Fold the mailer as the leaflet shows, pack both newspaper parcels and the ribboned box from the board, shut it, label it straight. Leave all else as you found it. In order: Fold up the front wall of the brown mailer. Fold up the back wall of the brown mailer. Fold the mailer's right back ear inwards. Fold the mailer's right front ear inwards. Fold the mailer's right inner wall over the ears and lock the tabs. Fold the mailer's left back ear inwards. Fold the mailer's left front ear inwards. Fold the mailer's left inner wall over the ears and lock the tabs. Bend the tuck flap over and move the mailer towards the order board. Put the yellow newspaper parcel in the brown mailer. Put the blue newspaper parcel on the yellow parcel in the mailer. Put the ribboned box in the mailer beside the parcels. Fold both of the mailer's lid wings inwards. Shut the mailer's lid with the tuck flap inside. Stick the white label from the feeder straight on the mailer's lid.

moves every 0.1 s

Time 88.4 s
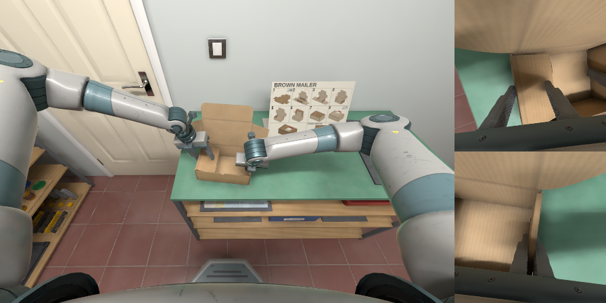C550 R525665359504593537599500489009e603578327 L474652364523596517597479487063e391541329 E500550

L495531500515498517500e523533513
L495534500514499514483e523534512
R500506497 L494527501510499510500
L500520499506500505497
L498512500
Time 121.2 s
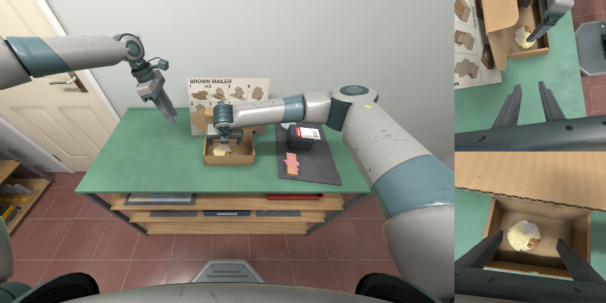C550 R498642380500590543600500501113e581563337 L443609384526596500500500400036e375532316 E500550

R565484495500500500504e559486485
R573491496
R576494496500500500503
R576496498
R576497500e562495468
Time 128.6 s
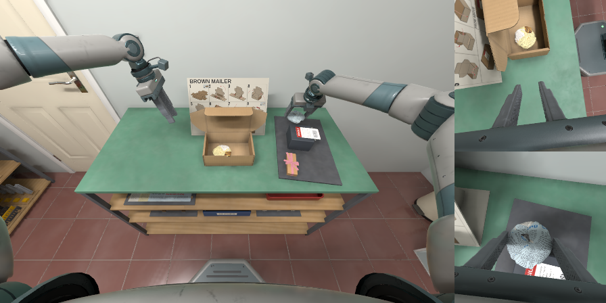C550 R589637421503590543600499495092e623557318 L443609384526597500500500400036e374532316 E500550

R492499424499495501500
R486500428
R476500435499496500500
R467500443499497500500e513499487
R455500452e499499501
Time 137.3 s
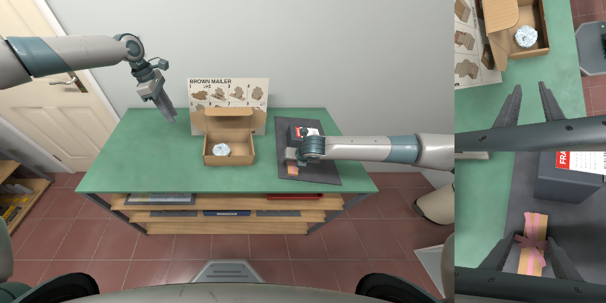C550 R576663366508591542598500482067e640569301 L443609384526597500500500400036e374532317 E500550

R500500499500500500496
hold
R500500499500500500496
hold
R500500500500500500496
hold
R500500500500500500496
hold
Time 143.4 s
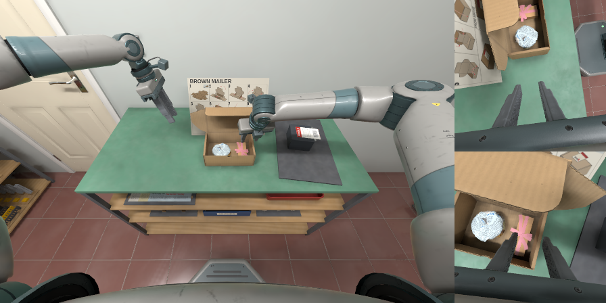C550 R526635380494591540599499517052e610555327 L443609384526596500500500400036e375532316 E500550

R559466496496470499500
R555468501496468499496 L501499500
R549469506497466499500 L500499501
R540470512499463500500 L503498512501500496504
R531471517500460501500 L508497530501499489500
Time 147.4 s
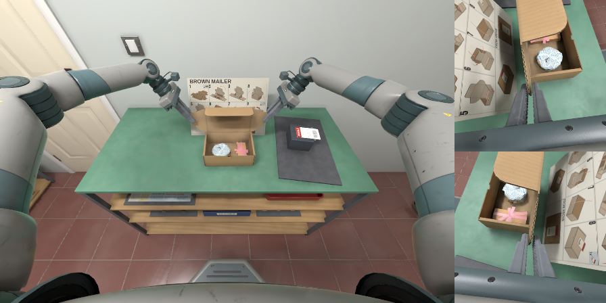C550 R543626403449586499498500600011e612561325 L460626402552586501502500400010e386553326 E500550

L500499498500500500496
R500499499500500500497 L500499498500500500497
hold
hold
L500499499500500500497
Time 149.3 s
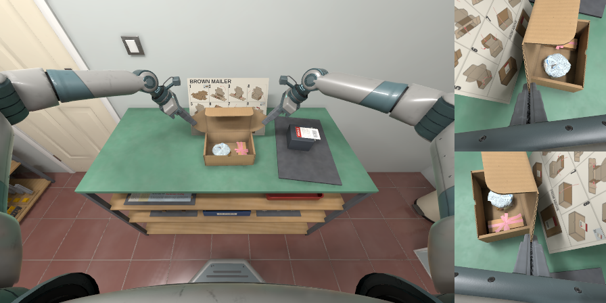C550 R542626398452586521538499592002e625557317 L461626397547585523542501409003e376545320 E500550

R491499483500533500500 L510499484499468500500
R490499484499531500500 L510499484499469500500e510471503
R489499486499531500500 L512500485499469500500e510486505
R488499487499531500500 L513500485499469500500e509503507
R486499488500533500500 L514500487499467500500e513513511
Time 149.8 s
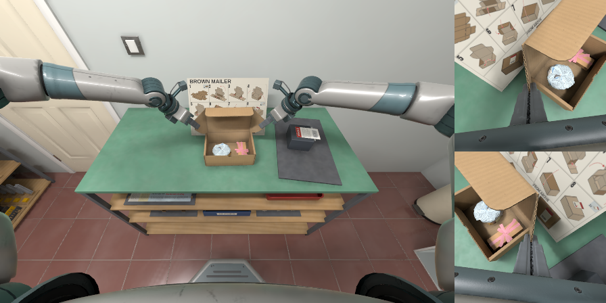C550 R538626392465585539574500567002e628551315 L465626391533585540576501435003e377535319 E500550

R485499489500534500500 L515500489499466500500e518516515
R484499491500534500500 L516499492500466500500e526513519
R484499493500534500500 L517499494500465500500e533509522
R483499494500535501500 L518499495500465500500e542508525
R483499495500535501500 L519499496500465500500e545506525
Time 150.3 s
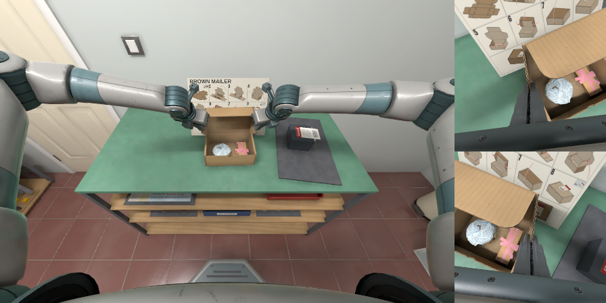C550 R532626389487585550597500526002e619551321 L471626388511585551597500478003e386539326 E500550

R484501494503533501500 L517502495502468499500e545508523
R486504492507527501500 L514505493507473499500
R490510489515520502500 L510510489515481499500
R495515484523511502500 L506516485523489499500
R498520482529504501500e496529501 L502521482529495500500e516544508
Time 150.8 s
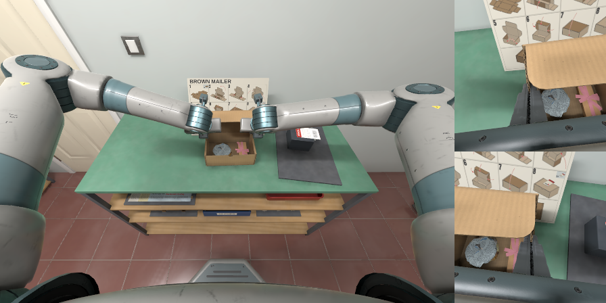C550 R528629385502575567600501496002e608557328 L476629385496575566600499507003e400545333 E500550

R500523481533500500500e497553495 L500524481532499501500e516553505
R501524482534498499500e495560492 L499526482534502501500e519558504
R502526483534498498500e494567489 L498527483534503502500e519566501
R502521486528497498500e493552490 L499523486528503502500e514560497
R501513490518498498500 L499515490518502502500
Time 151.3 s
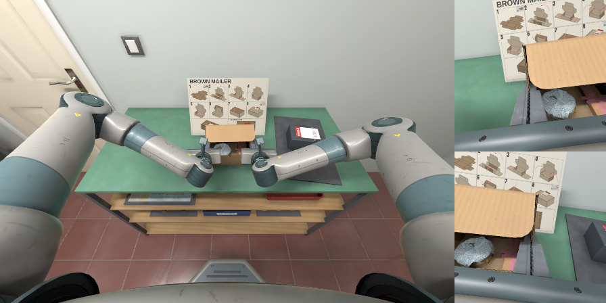C550 R528639379499539592600502500002e607579325 L475638379497539592600499504002e406567334 E500550

R499504494509499499500
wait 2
R499499499 L500500499500500500500
L500500499
hold
L500500499500500500522
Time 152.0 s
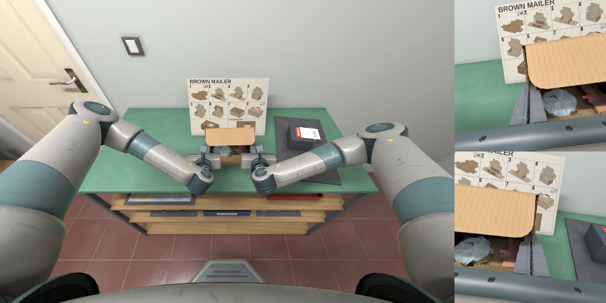C550 R528640378499535594600501500002e606583324 L475640378497535594600499503002e407573333 E500550

hold
hold
hold
L499495491500501501500e494505497
L498490476500502502500e488511494
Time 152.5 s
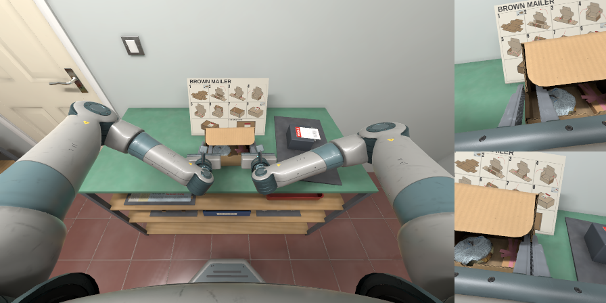C550 R528640378499536593600501501002e606583324 L476640377498535594600499503024e407573333 E500550

L498486461497501503500
L499485453493498503500
L502485453488494503500e511505502
L504485457484491503500e519497507
L504484463481491504500e520488509
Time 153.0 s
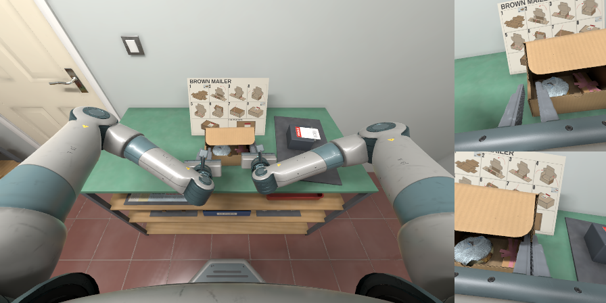C550 R528640378499536593600501501002e606582324 L476634362493545589600503506024e407576333 E500550

L504482470478493503500e513476509
L504479479476496503500e506460509
L504477487475497502500e501448508
L505475495475498501507e496437506
Re499501500 L507473503475499499500e491431501
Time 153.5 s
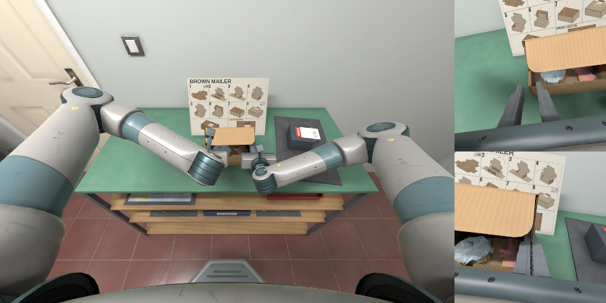C550 R528640378499536593600501501002e606582324 L477627354486569571599510511031e411561336 E500550

L508471512475500498508e485438497
L510470520475501497500e482451494
L512470526474502496508e483464493
L513470530475502495500
L516472532475502494511
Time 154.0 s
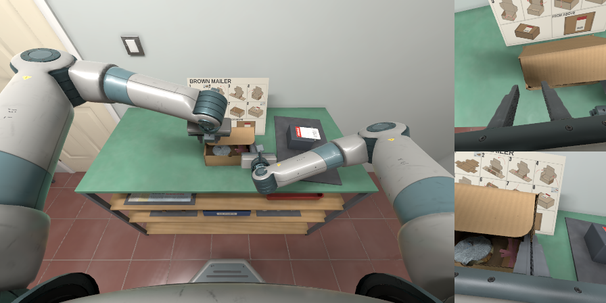C550 R528640378499536593600501501002e606582324 L481616362488589543599510506047e406541335 E500550

L518476533475502494500
L522481536476501494512
L524488538476501494500
L527496539477501494510
L529504540478501494500
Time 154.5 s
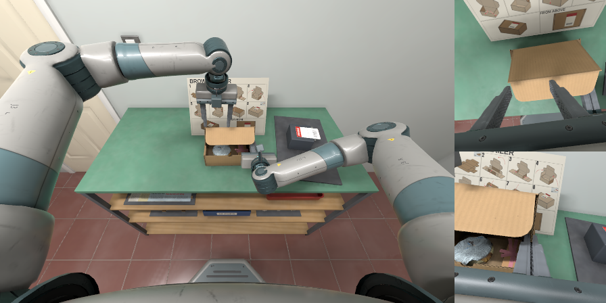C550 R528640378499536593600501501002e606582324 L490609376496599511600504502080e414540337 E500550

L530516537480501495500
L530530532484500497500
L526537521488500499500
L518536508
L510527499497500500500
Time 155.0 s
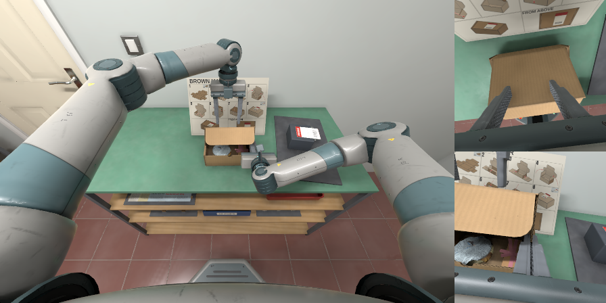C550 R528640378499536593600501501002e606582323 L500619388500599488600500502080e435550340 E500550

R499498499
R499498499501500500522
L500502498
R499498499501500500500
hold
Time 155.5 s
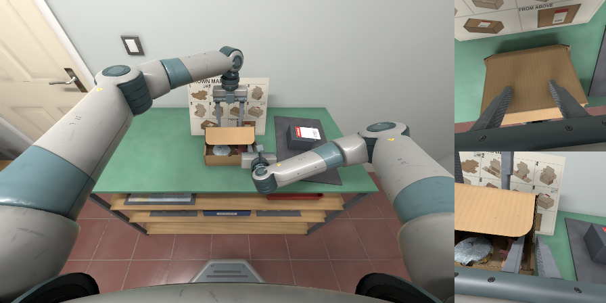C550 R528639378499535594600501500024e606582324 L502623388500599488600500502080e437553340 E500550

R500496491
R501491477500498498500e503499498
R500487464498499497500e501498500
R497485456495501496500e492499504
R490485454490505497500e478503509
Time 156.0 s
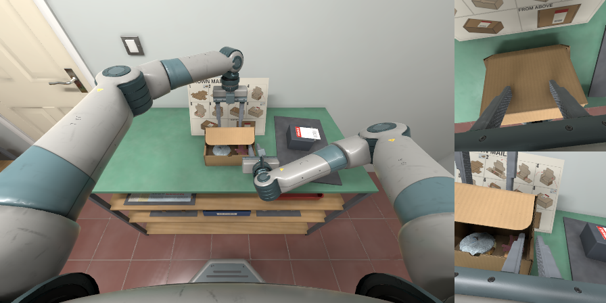C550 R528637370499537593600499501024e606582324 L502623388500599488600500502080e436553340 E500550

R482485455486509496500e464507515 L499500498
R474483458482509497500e455504518
R466478462480506497500e449489523
R461472473480502499500e452465526
R460468490482499500500e461444526
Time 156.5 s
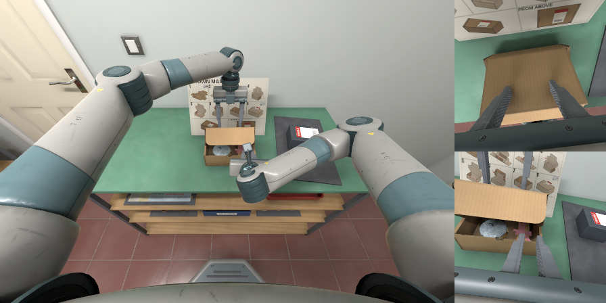C550 R519630354508556582600495494024e590581331 L502623387500599488600500502080e437553340 E500550

R461467510485497502500e475429522
R464467527488495504500e491434513
R468473536491495505500e500452506
R472484537493495505500e504474501
R479495529e503488501
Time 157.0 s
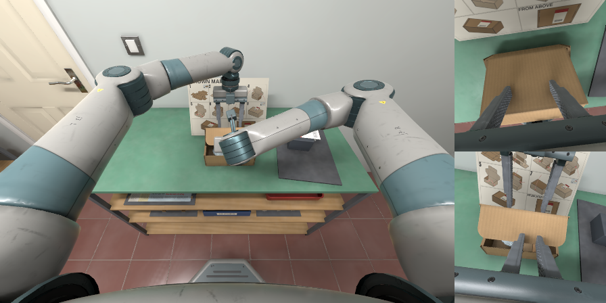C550 R505619363502569572600498499024e584559337 L502624387500599488600500502080e437553340 E500550

R487499518e502497500 Le503497501
hold
hold
hold
hold
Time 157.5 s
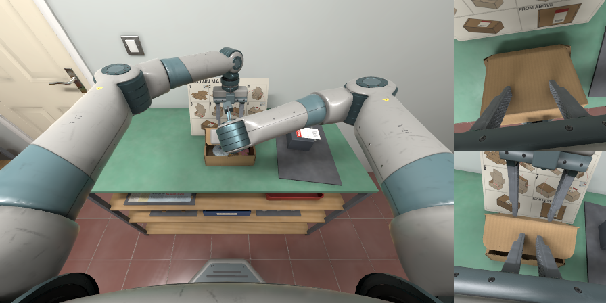C550 R502619368499570571600500501024e584558337 L502624387500599488600500502080e437552340 E500550

R500506501 L500500498
R501514503 L501501497
R501521501 L501502496
R501524498 L501504495
R500526494 L501504495
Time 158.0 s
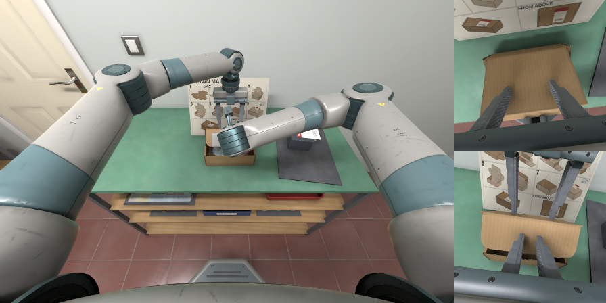C550 R502624369499570571600500501024e584562336 L502624387500599488600500501080e437552340 E500550

R500527493e499519498 L500505494
R500528494e499517498 L500506493
R500527497 L500508491
R500527499 L500511488
R500526499 L500515486
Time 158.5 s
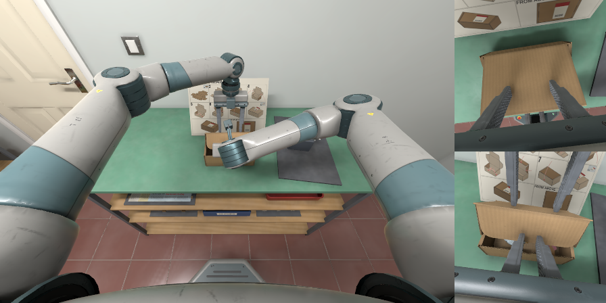C550 R502635367499570571600500501024e584569335 L502627384500599488600500502080e435554340 E500550

R500523497 L500518483
R500520495 L500520483
R500513496 L500517486501500500500
R500506495 L500512490
R500496486e499498501 L499507493502500500500
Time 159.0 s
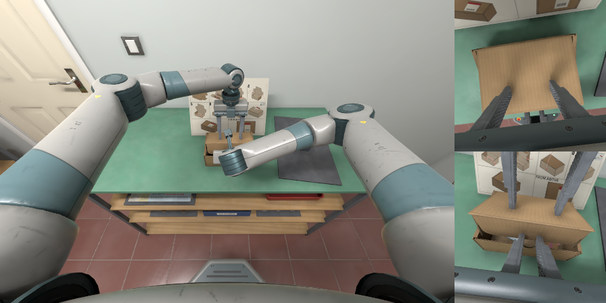C550 R503643366499570571600500501024e583575334 L502634380500599489600500502080e432558340 E500550

R502488476499500501503e499495501 L499506494502500500500
R508484476498503504500 L499508494504500500500
R516482484496506509500 L499512494506500500500
R526483498494510513500 L500517493508500500500
R532484508493512517500 L500521492509500500500
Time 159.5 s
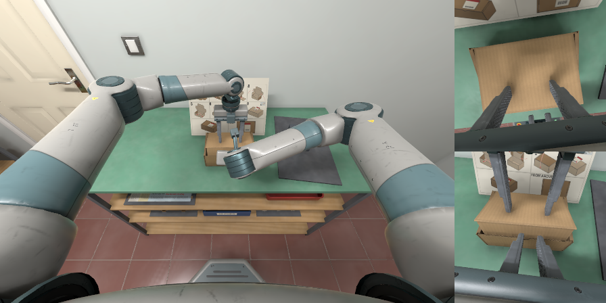C550 R507637360497573569600507496027e589573333 L502637378500600495600500502080e429559340 E500550

R536484515492514519500e559493479 L500522492509500500500
R537484518492514520500e560493475 L500520492508500500500
R537483519492514520500e558491473 L500517492506500500500
R537483519492514520503e554493471 L500514492
R537483519493514520500e553493469
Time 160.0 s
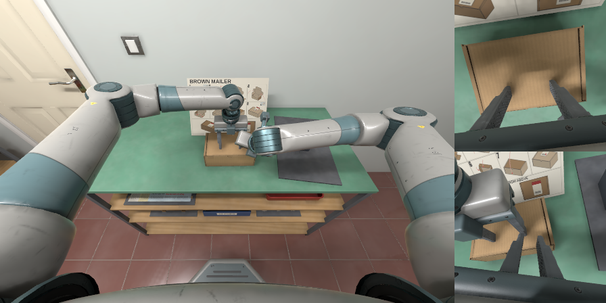C550 R521632367490578561592531476027e611571324 L502645375500600505600500502080e425562339 E500550

R537483519493514520500 L500505496
R536483519492514520500
R536483519492514520504
R536483520492514519500
R536483520492514519500
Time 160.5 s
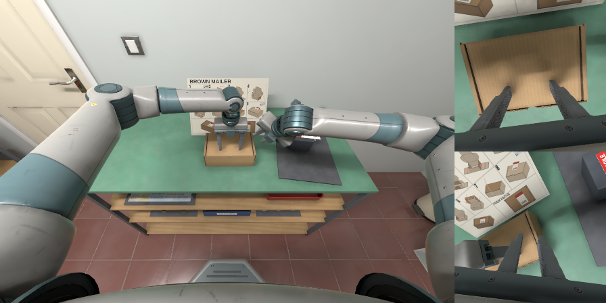C550 R535626375480581556574550455031e629568311 L502646375500600506600500502080e425563339 E500550

R537483519492514520500
R539484519492514520500e531492469
R542486518493513519500
R545489516494510518500
R550494514498503515500
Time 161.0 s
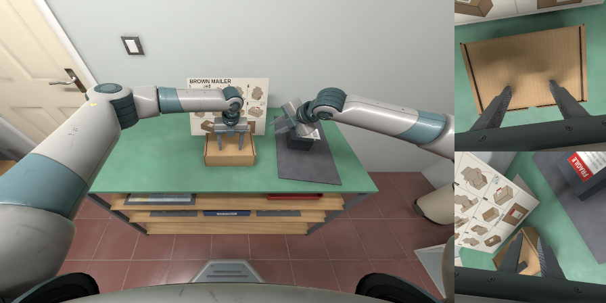C550 R551620382468580551550560438031e642566299 L502646375500600506600500502080e425563339 E500550

R554499512502495512500
R560503510505489510500
R564506508506486509500
R566507508507486508500
R566509507508486508500
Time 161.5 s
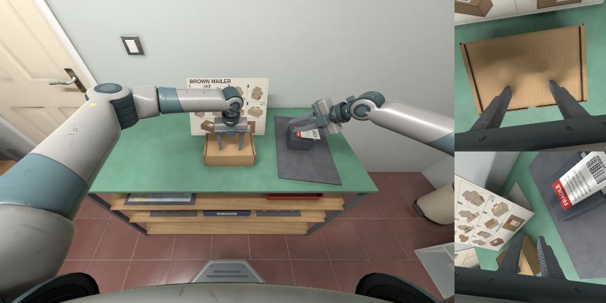C550 R574622386451572549547569446031e653566282 L502646375500600506600500502080e425563339 E500550

R567509506508485508500
R567509506508485508500
R568509506508485508500e498518496
R567509505508485508500e493519507 L499500498
R564508505508485508500 L498492499
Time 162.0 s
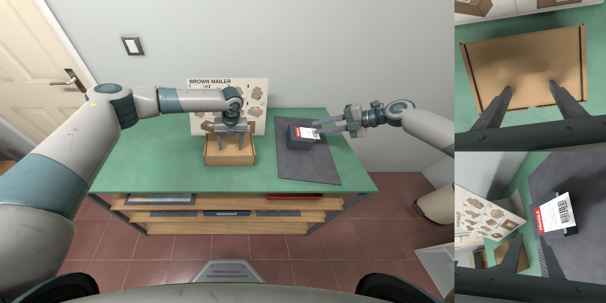C550 R598626389436563544549578460031e654572276 L502646375500600506600500502080e424563339 E500550

R561507504508486507500 L497482501
R553508504507487507500 L492472508500500500484
R543513504506489506500 L483466517499500500500
R525520504505492504500 L474465526499500500466
R506527506503495502500 L466465534e490479500
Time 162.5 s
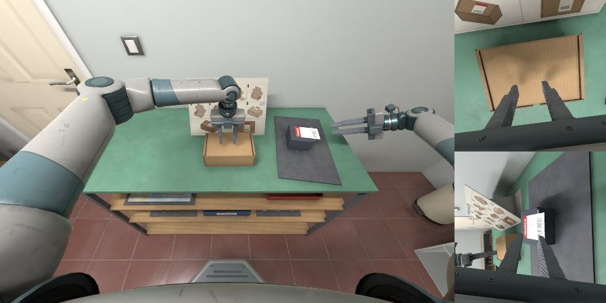C550 R621631391422551537546586477031e646580287 L498637379500600505600500502046e421558339 E500550

R493526506 L462465538499500500481
R491518503 L460466540499500500500
L466471533
L477481521
hold
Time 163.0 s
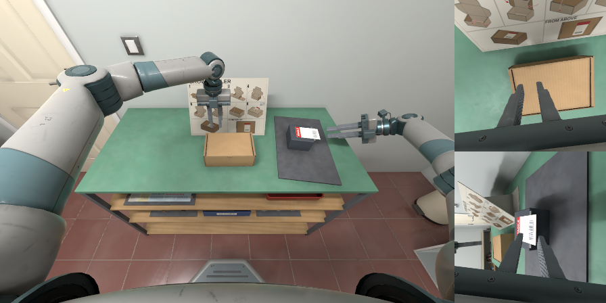C550 R620639393421550536546587480031e641584292 L485626393500600503600500502027e417552338 E500550

hold
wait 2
L499499499
hold
hold
R497498498 L499498498
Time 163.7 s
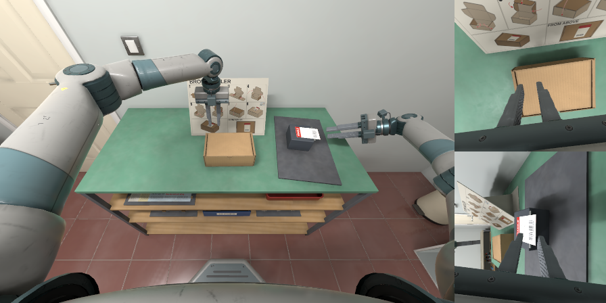C550 R620639393421550536546587479031e641584292 L484625394500600504600500502027e417551338 E500550

hold
hold
hold
hold
R494506502500500500503
R489514506
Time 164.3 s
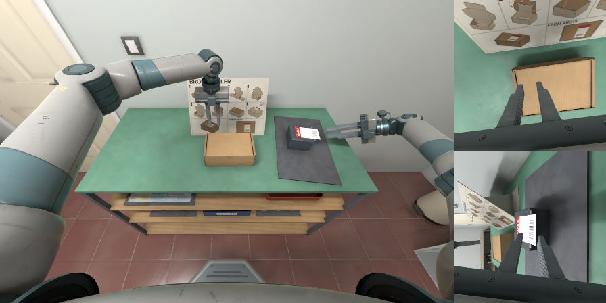C550 R620639393421550536546587479034e641584292 L484624394500600504600500502027e417551338 E500550

R483518509
R481517510 L498500499
R480511510
R480506508
R484501505500500500497
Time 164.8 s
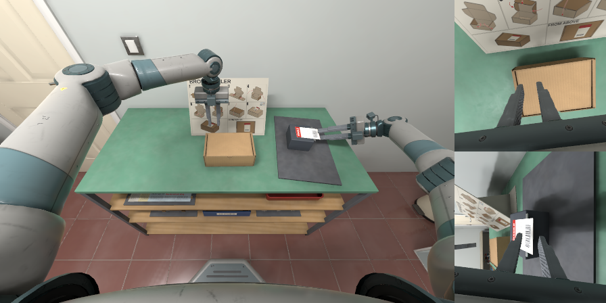C550 R613645397421550535545587479034e636588296 L484625394500600504600500502027e417551338 E500550

hold
R495495500500500500469
R498493499
hold
hold
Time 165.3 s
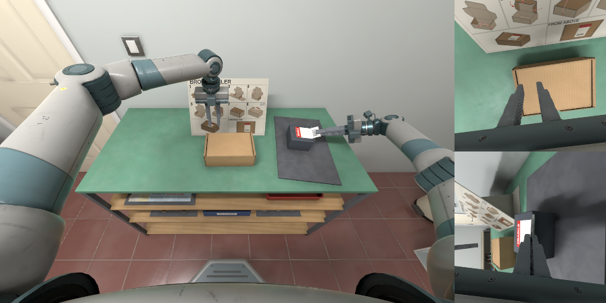C550 R611643399420549536545587481002e637588297 L484625394500600504600500502027e417551339 E500550

R501501499
hold
hold
R496494500 L498499497
R492487501e505492498 L496499496
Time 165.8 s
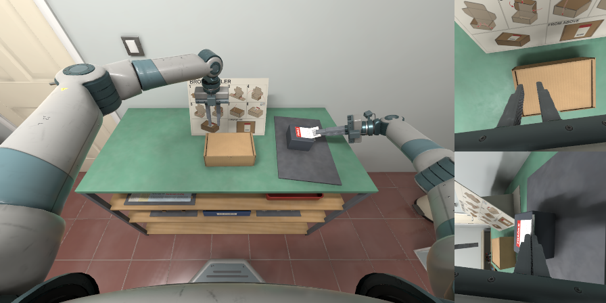C550 R611643398420549535545587481001e637588297 L484625394500600504600500502027e417551338 E500550

R487480502e508488497
R484474503
R482470503
R481467504
R479464504
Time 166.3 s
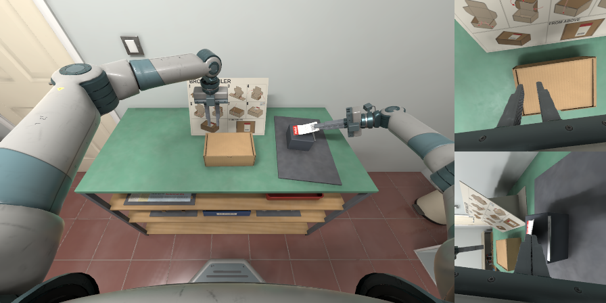C550 R605634400421550535546586479000e641582294 L483624393500600504600500502027e416551338 E500550

R476462504
R471462501500502500500
R465466497499505498500 L499499498
R459475492496510496500e518479482
R455482488494516493500e520475479
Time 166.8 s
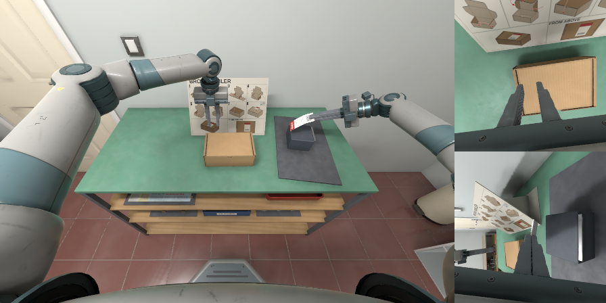C550 R594621401424552538546585476000e645576289 L483624393500600504600500502027e416551338 E500550

R454489484492519492500e518470482
R454492482493520492500e514469487
R454494481493519493500e508469496
R455496480493519494500
R456496480493518494500
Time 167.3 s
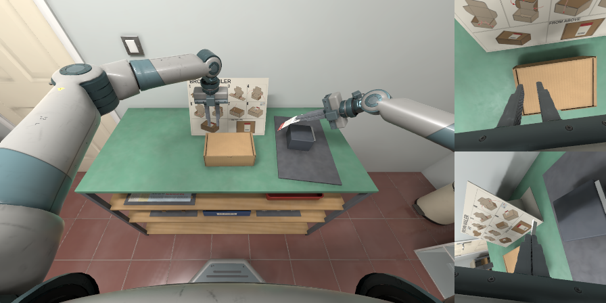C550 R577619395442565549547576455000e651564284 L483624393500600504600500502027e416551338 E500550

R457496481493517494500e492488516 L499499499
R455497480493518493500e487502521
R452499480492521492500e479516530
R448499479493524492500e470523539
R443500480499526494500e464526544
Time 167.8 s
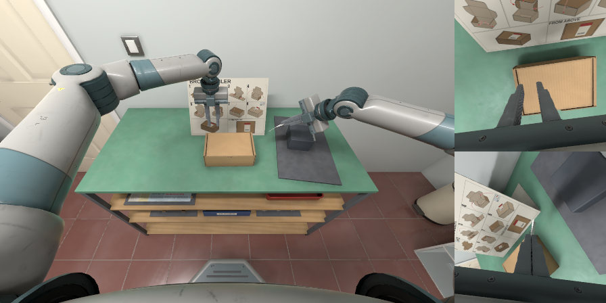C550 R559619387462575554540566436000e646564293 L483625393500600504600500502027e416551338 E500550

R439500482506528496500
R435501483515529499500
R433501485521529502500e429568547
R432501485525529503500e412593539
R433502485526529504500e395609526
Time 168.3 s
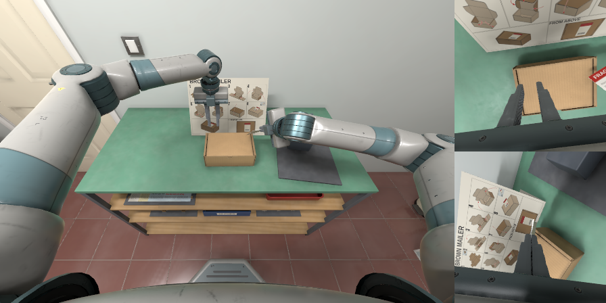C550 R534621381488565575519576437000e624584311 L483625393500600504600500502027e416551338 E500550

R433503484526529504500e381613510
R436505482526529504500e375606494
R441509481525528503500e381592479
R450514481524524502500e398576468
R465521485522517500500e430562459
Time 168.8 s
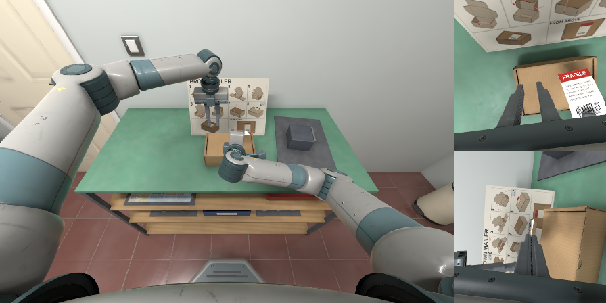C550 R510623375516537591495593463000e580623310 L484625393500600504600500502027e417551338 E500550

R480526490518509498500e462549456
R492521495513503497500e485532466
hold
hold
hold
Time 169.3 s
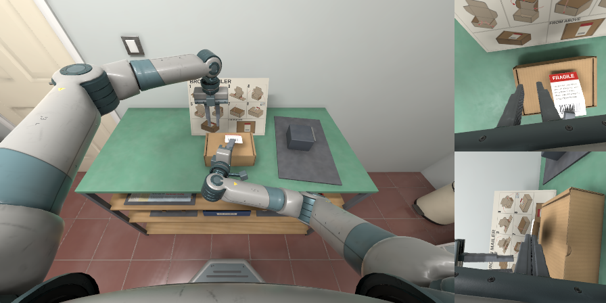C550 R505631373524521595495598480000e570636298 L483625393500600504600500502027e416551338 E500550

R500500499500500500500
hold
hold
hold
R502499500 L501499499
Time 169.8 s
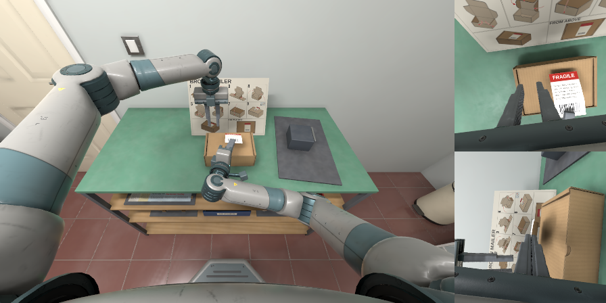C550 R505631373524521595495598480000e570636298 L484625393500600504600500502027e417551338 E500550

R502500500
hold
hold
R501499499
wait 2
R501506498500498500500e504507491 L520509500
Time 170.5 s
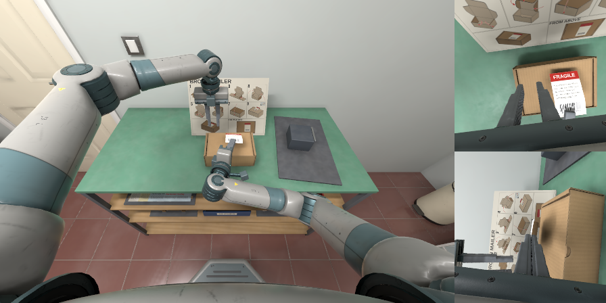C550 R506631373524521595495598480000e571636298 L484625393500600504600500502027e417551338 E500550

R501512497500497500500e506513481 L538519501
R502517496500497500500e506516476 L548525500
R503517497e504515477 L545524499
R502517498e502513480 L536521497
R500516498501499500500e500512482 L529520496
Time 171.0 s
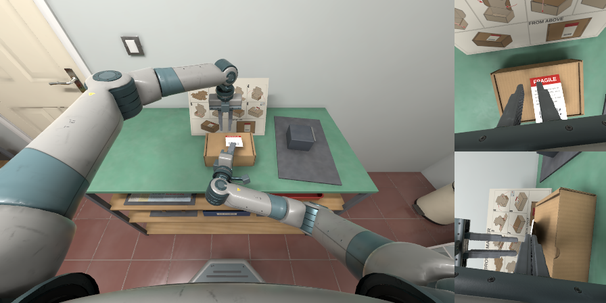C550 R506636372522521595495598479000e572641290 L497632393500600503600500502027e430556340 E500550

R499515499e498511483 L525519496
R499514498e497510483 L521519496
R500509499e496509485 L516522497
R500506499e496508487 L509522498
Re496505492 L504519498
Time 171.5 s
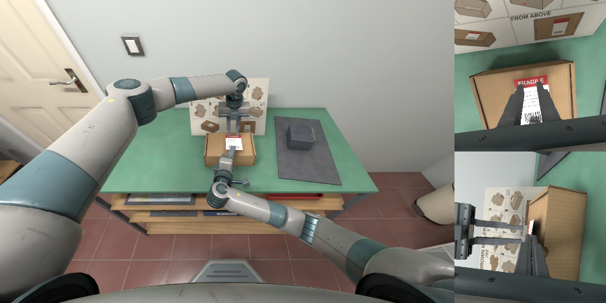C550 R506642372521521596495598480000e571645284 L506640392500600503600500502027e438561340 E500550

L501514499
L500509499
L500506499
R500497499e498502498
R500496499500500500512e496504494
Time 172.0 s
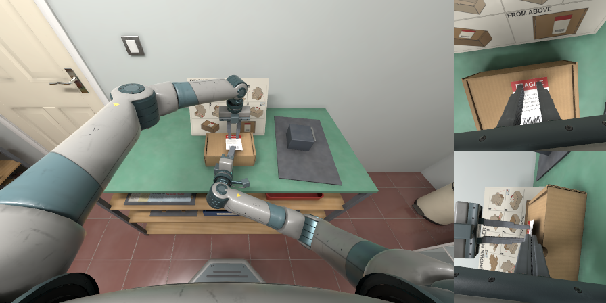C550 R506642373521521596496598480000e570646283 L507645392500600504600500502027e439564340 E500550

R500495499e494505491
R500495499e494505490
R500496498e495504493
hold
hold
